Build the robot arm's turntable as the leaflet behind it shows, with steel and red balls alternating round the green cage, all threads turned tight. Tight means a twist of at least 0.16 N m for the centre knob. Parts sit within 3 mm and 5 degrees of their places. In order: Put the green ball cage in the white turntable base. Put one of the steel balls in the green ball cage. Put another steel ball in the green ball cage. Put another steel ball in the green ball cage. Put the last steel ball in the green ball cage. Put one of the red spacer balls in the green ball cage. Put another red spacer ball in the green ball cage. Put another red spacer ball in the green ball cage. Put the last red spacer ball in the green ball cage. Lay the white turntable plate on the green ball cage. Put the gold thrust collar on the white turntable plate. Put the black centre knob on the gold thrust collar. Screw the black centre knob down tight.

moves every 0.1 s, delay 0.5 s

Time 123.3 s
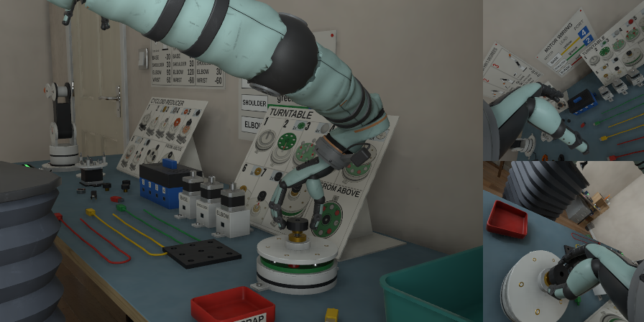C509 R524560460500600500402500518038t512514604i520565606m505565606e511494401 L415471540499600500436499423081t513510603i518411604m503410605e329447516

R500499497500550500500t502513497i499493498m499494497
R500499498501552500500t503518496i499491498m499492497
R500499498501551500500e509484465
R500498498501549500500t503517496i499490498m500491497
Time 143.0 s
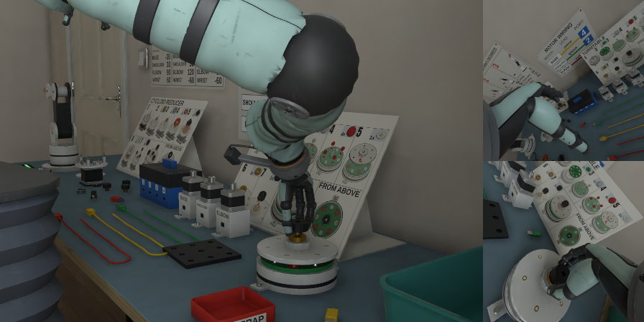C509 R523561460500600499544501590039t513513605i520565606m505565606e517496368 L415471540499600500436499423081t513510603i518411604m503410605e329447516

R498498500501448501500
R499498500500447500500
R499498501499447500500
R499498500499456500500
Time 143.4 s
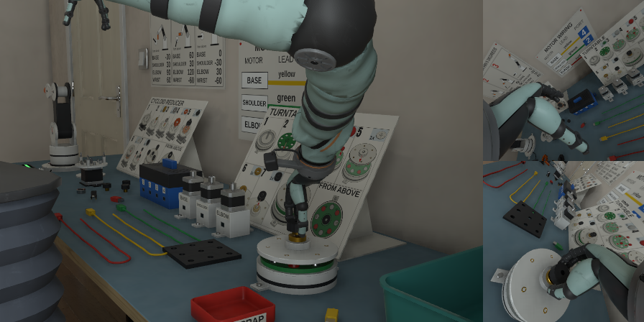C509 R524561460501600499471502596038t513514605i520565606m505565605e519489374 L415471540499600500436499423081t513510603i518411604m503410605e329447516

R498497499499476500500
hold
hold
hold
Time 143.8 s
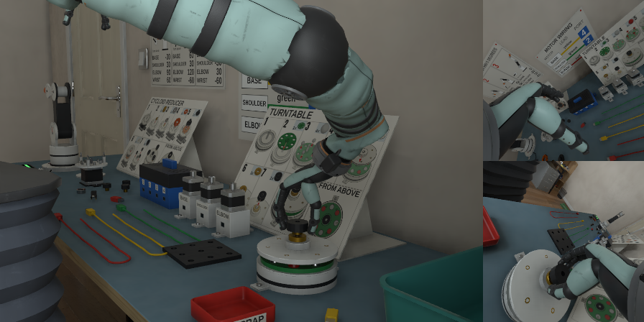C509 R524561460500600501412500547038t513514605i520564606m505565605e514494394 L416471540499600500436499423081t513510603i518411604m503410605e329447516

hold
R500499500500501500500t500502500i500497500m500499500
R500499500500502500500t500505500i500494500m500495500
R499499499500504500500t500505500
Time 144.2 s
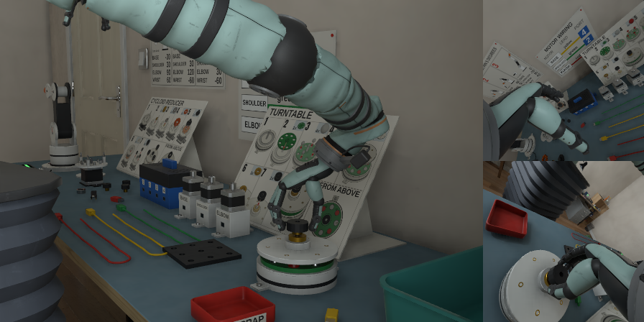C509 R524561460499600500402499518038t513514605i520564606m505565605e511494401 L415471541499600500436499423081t513510603i518411604m503410605e329447516

R499498498500509499500t500505500m500495500
R500498498500526499500t500500499i499500499m500495500
R500499498500543500500t501506499i499495499m500498499e515499453
R500499497501551500500t502512497i499492498m500496498
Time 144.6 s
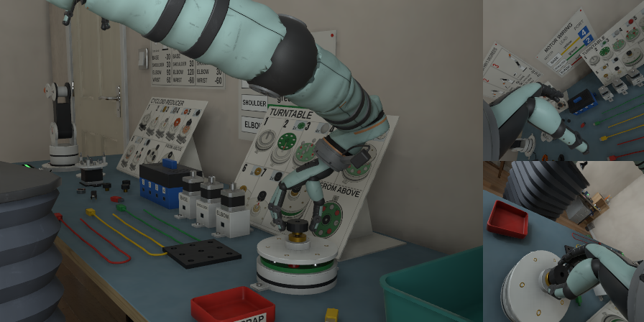C509 R524561460499600500402499519036t513515605i520563606m505564605e511494401 L415471540499600500436499423081t513510603i518411604m503410605e329447516

R500499498501552500500t502518496i499490498m500494497
R500499498501551500500m500493498
R500499498501549500500t503516497i498490498
R499498498501544500500t503515497
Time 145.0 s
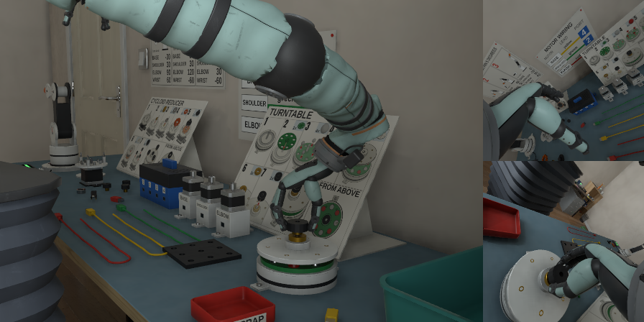C509 R524561460501600499407501538031t512517605i521561606m505560605e513494394 L415471541499600500436499423081t513510603i518411604m503410605e329447516

R498499498501540501500e500498489
R498499499501540501500m500492498e492523488
R498499499501545500500
R499499499501550499500
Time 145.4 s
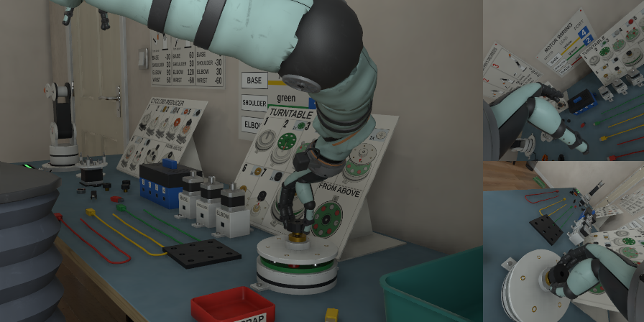C509 R524561460501600498468502595029t512519604i521560605m505560605e519488373 L415471540499600500436499423081t513510603i518411604m503410605e329447516

R499498499500553499500
R499498499500553499500
R499499500500553498500
R500499500499553498500
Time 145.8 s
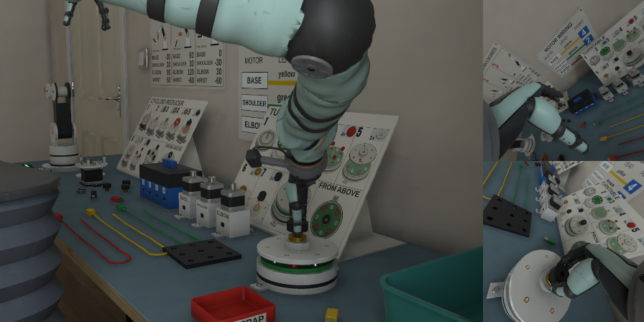C509 R524561460499600499530501595029t511519604i520560605m505561605e517493368 L416471541499600500436499423081t513510603i518411604m503410605e329447516

R500498499499552499500
R499498499499547499500e473521540
R499498499499528499500
R499498499499509499500
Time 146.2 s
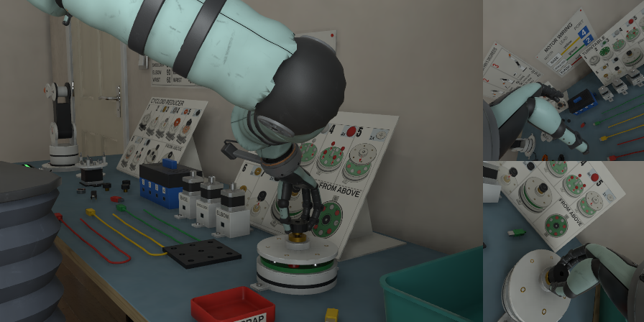C509 R524561460498600500584501555029t512519604i520560606m505560605e513504373 L415471540499600500436499423081t513510603i518411604m503410605e329447516

hold
hold
hold
Rt503515496m500494498
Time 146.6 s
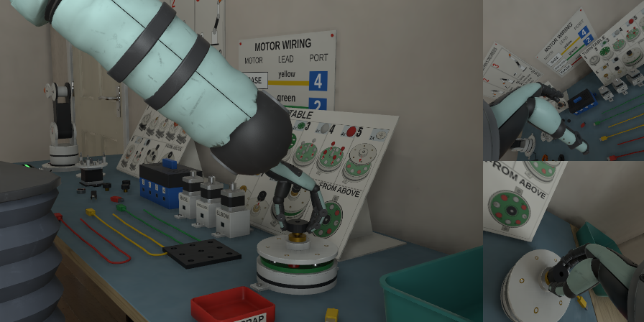C509 R524561460499600501598501481029t513518605i520560606m505560605e502515389 L415471541499600500436499423081t513510603i518411604m503410605e329447516

Rt501507499i499495499m500497499
R500499499500498500500t500499500i500501500m500500501
R500499499500496500500m500501500
R499499499500491500500t500499500i500502500m500502500
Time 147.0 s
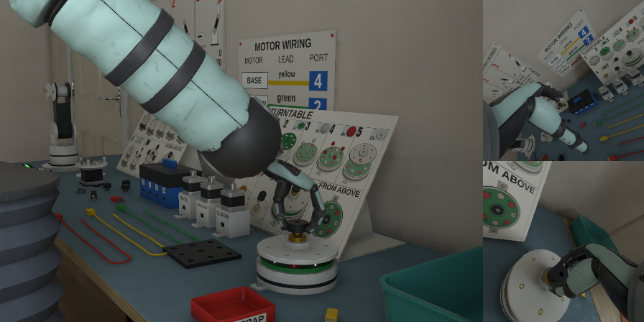C509 R524561460500600500597500474029t513518605i520560606m505560605e500516391 L415471541499600500436499423081t513510603i518411604m503410605e329447516

R500499499501475500500t500498500i500502500m500502499
R500499499501458500500t500497500i500503500m500503500
R500498498500449500500t500496500i500503500m500503500
R500498498500447501500t500498500m500502500e524469465
R500498498501447501500
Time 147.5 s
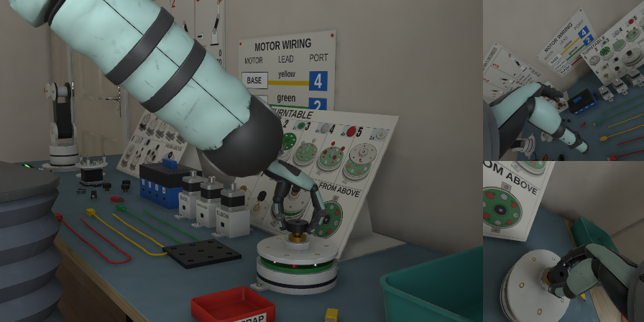C509 R524561460500600500598500481032t513516605i520562606m505561606e501515389 L415471540499600500436499423081t513510603i518411604m503410605e329447516

R500498498501448501500
R499499499500448501500t500501500
R500498499501448501500i500499500e515463499
R501497499501453502500
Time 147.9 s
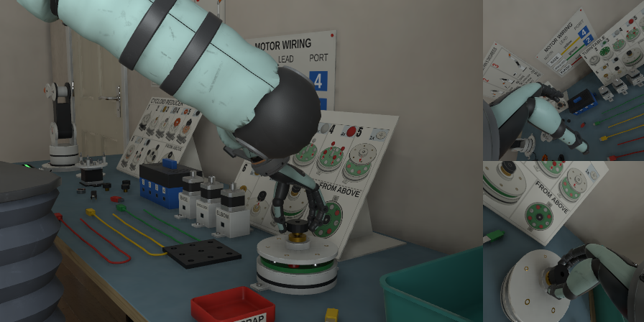C509 R524561460500600499591500540038t513513605i520565606m505564605e509509378 L415471541499600500436499423081t513510603i518411604m503410605e329447516

R503496499501460501500
R503496500501460500500
R501497500500454501500
R498497500501449502500
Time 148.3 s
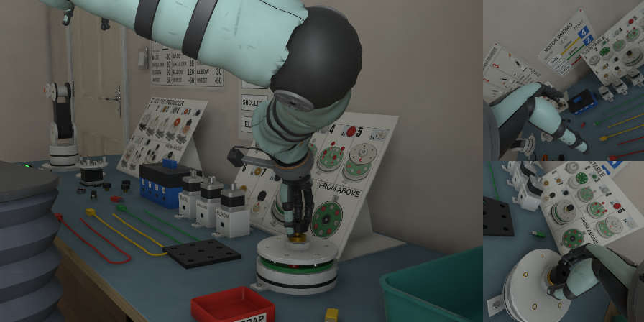C509 R523562460500600498526501597039t513514605i520565606m505565605e518491369 L415471540499600500436499423081t513510603i518411604m503410605e329447516

R498497500501448501500
R499498500500448500500
R499498501500448500500
R498498501499456500500
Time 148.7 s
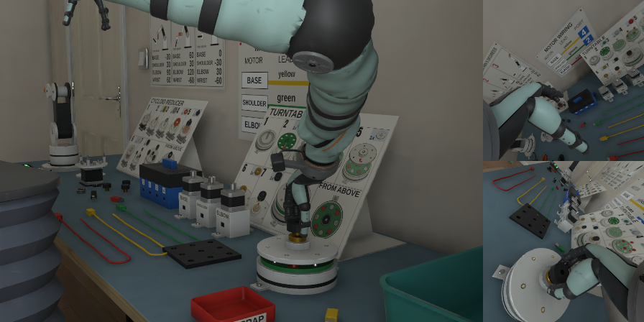C509 R525561460501600498462502593038t513514605i520565606m505565605e519489374 L415471540499600500436499423081t513510603i518411604m503410605e329447516

R498498499499476500500
hold
R499498498499499499500
R500498498
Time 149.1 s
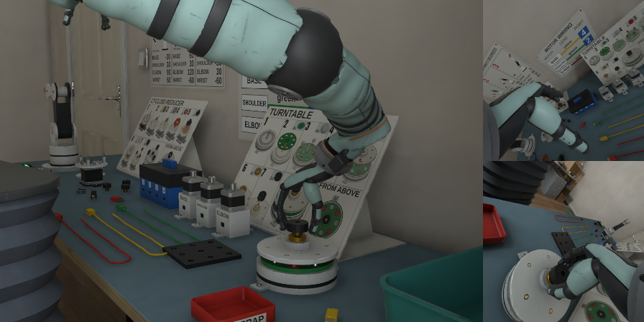C509 R524561460500600501408499538038t513514605i520564606m505565605e513494394 L416471540499600500436499423081t513510603i518411604m503410605e329447516

hold
Rt500505500i500494500m500496500
R499499499500501500500m500495500
R499499499500503500500t500505500i500494500m500495500
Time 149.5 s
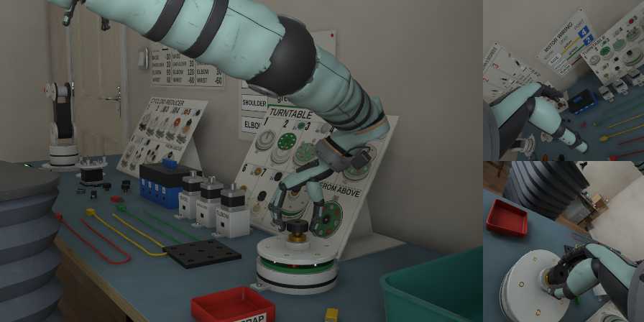C509 R524561460499600500402499518038t513514605i520564606m505565605e511494401 L415471541499600500436499423081t513510603i518411604m503410605e329447516

R499498498500505500500t500500499i499499500m500495500
R500498498500514500500t500505499i499496499m500498499
R500499498500532500500t501512497i499493498m500496498
R500499498500546500500t502518496i499490497m500494497e516498450
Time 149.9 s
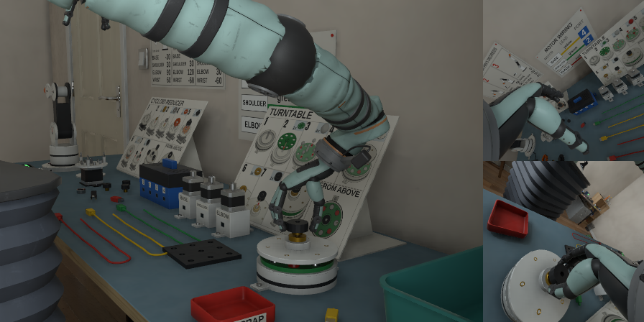C509 R524561460500600500402500518032t513517605i520561606m505562605e510494402 L415471541499600500436499423081t513510603i518411604m503410605e329447516

R501498498500551500500m500493498
R500498498501552500500
R500499498501550499500i498490498
R500499498501547499500
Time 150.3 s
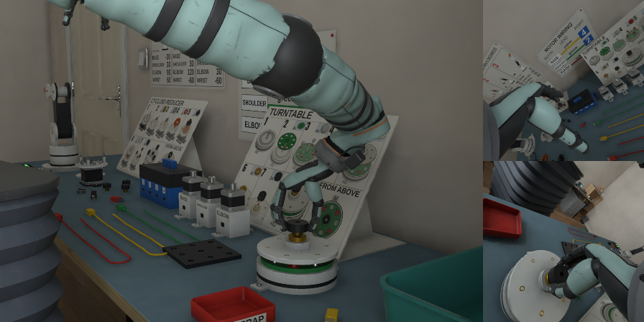C509 R524561460500600499410500543030t512517604i520560606m505561605e514495393 L415471541499600500436499423081t513510603i518411604m503410605e329447516

R499499498501543500500
R498499499501538501500e498505489
R499499499501539501500e491527487
R500499498501546500500
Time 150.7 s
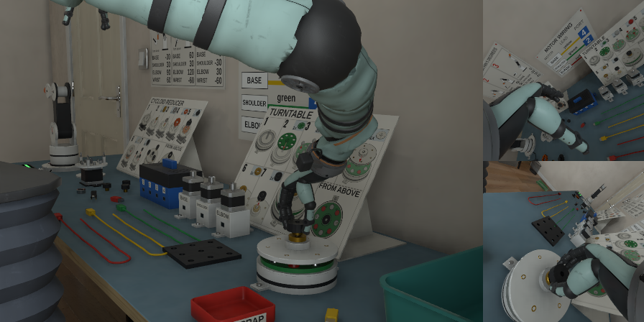C509 R524561460501600498465502593029t512519604i521560605m505561605e519490374 L415471540499600500436499423081t513510603i518411604m503410605e329447516

R500498499501551499500
R500498499500553498500
R500499499500553499500
R500498499500553499500
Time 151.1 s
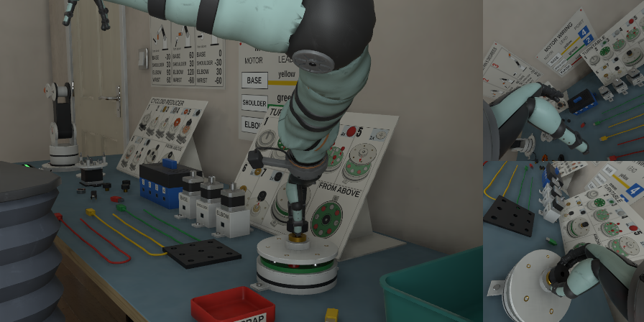C509 R524561460499600499517501599029t511519604i520560605m505561605e520487370 L416471541499600500436499423081t513510603i518411604m503410605e329447516

R500498499499553499500
R500498499499553499500
R500498499499544498500
R499498499499524498500
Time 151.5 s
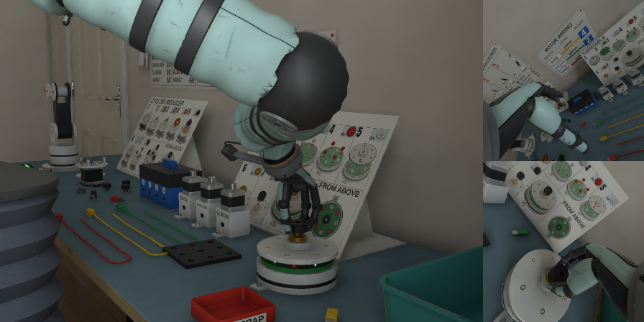C509 R524561460499600500586501551029t513519604i521560606m505561605e512504374 L415471541499600500436499423081t513510603i518411604m503410605e329447516

R499498498
hold
hold
R500498498500499500500t502510498i499494499m500496499
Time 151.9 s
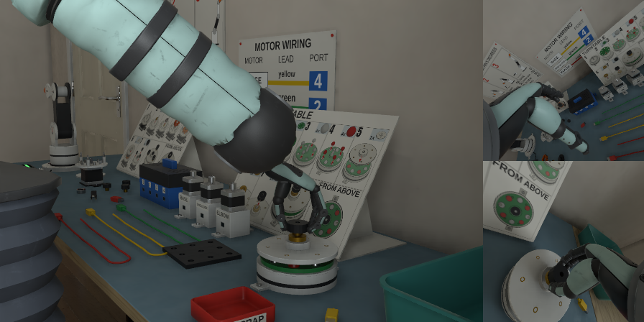C509 R524561460499600501599501486029t513518604i520560606m505560605e504514386 L415471541499600500436499423081t513510603i518411604m503410605e329447516

R500499499500498500500t500502500i500499500m500499500
R500499499500496500500t500499500i500501500m500501500
R500499499500491500500t500499500i500502500m500502500
R500499499500474500500t500498500i500502500m500502500e519485480
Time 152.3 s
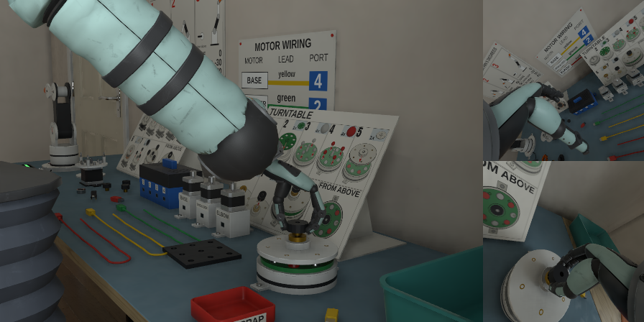C509 R524561460500600500596500473029t513518604i520560606m505560605e499517391 L416471541499600500436499423081t513510603i518411604m503410605e329447516

R500499499500457500500t499498500i500502500m500503500
R500498498500449501500t499497500i500503500m500503500
R500498497500448501500m500501500
R500498498501448501500t500499500e520469470
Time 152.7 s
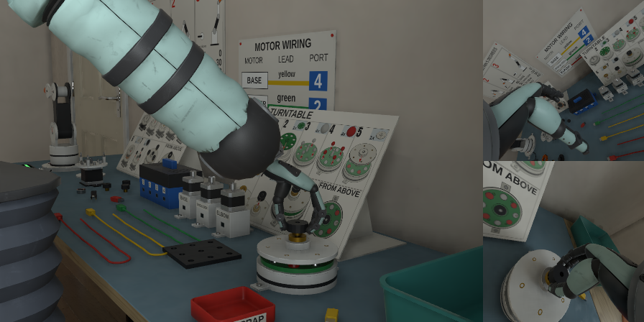C509 R524561460500600500598500481032t513516605i521561606m505562605e501516389 L415471540499600500436499423081t513510603i518411604m503410605e329447516

R500498499501447501500
R499498499500447501500
R499498499501448502500m500501500
R500497499501453502500e512466508
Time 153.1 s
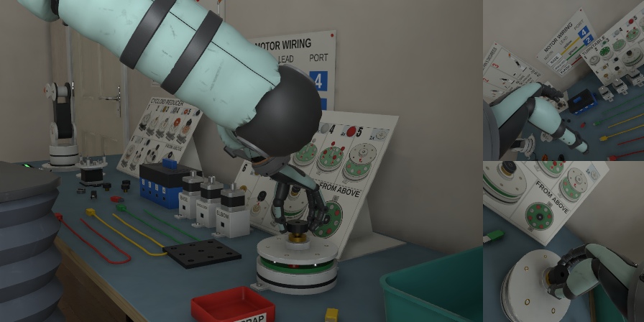C509 R524561460500600499592500540037t512514605i521564606m505564605e509508379 L415471541499600500436499423081t513510603i518411604m503410605e329447516

R503497499501460501500
R503497500501460500500
R500497500501454501500
R498497500501450501500
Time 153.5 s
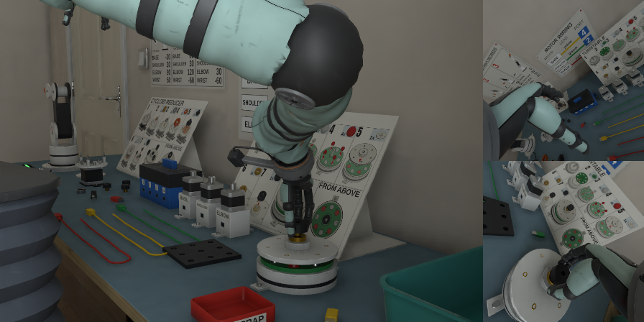C509 R523562460500600498526502597038t512514605i521565606m505565605e518492369 L415471540499600500436499423081t513510603i518411604m503410605e329447516

R498498500501448501500
R499498500500447501500
R499498501499447500500
R499498501499456500500
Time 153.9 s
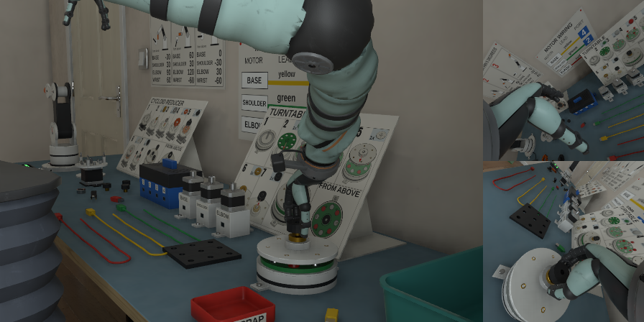C509 R524562460501600499462501593039t512514605i521565606m505565605e519489374 L415471540499600500436499423081t513510603i518411604m503410605e329447516

R498497499499476500500
hold
hold
hold
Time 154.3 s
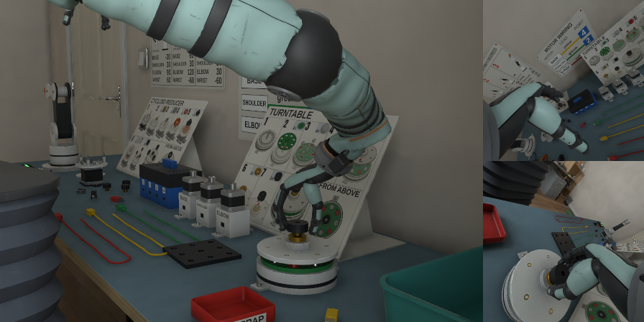C509 R524562460500600501408499538039t512514605i521565606m505565605e513494394 L416471540499600500436499423081t513510603i518411604m503410605e329447516

hold
R500499500500501499500t500502500i499496500m500498500
R499499500500502499500t500505500i499493500m500495500
R499499499500504500500t500505500m500495500
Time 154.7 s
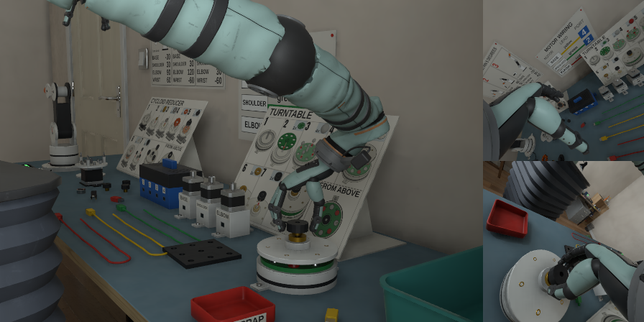C509 R524561460499600500402499518039t512514605i521565606m505565605e510494402 L415471541499600500436499423081t513510603i518411604m503410605e329447516

R500498498500509500500t500505500m500495500
R500498498500525500500t501500500i500499499m500495500
R500499498500541500500t501506499i500494499m500497499e515499454
R500499498501548500500t502514497i499490498m500494498
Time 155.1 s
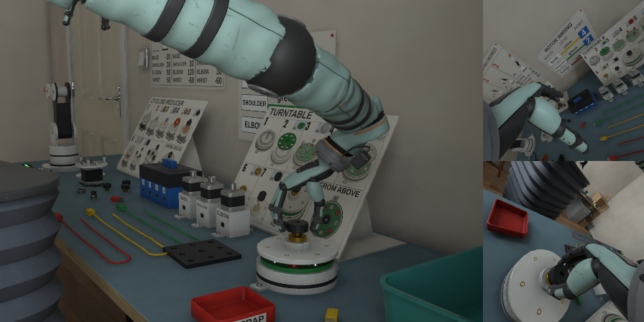C509 R524561460500600500402500519037t512514605i520563606m505564605e510494402 L415471541499600500436499423081t513510603i518411604m503410605e329447516

R500498498501550500500t502521494i498488497m500492496
R501498498501551500500
R501499498501550500500t503520495i498487497m499490497
R500498498501545500500t503519495
